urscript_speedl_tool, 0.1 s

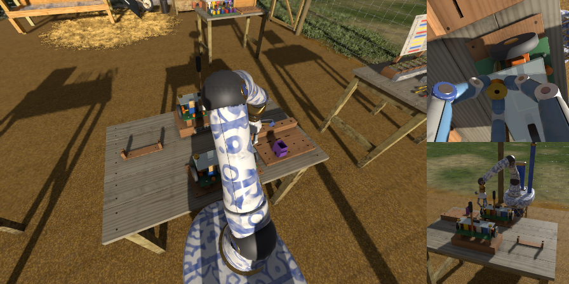R 169 626 532, -1 100 0, -50 0 -87, 21, tips 0 -20 147, 15 9 147, -16 10 146. Base. Camera 786, 0 77 64, 100 0 0

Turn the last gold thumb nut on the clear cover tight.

speedl(in_tool([0.000, 0.000, 0.000, 0.00, 0.00, 0.00]), a=5)
rq_move(213)
set_thumb([0.000, 0.000, 0.000])
set_index([0.000, 0.000, 0.000])
set_middle([-0.001, 0.015, 0.000])
set_base([0.000, 0.000, 0.00])
